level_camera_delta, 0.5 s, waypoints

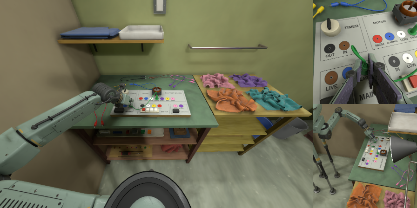R -171 454 499, 19 77 61, 96 -3 -26, 12. Base. Camera 511, 0 69 73, 100 0 0

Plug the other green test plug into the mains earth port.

R500501500501507500494
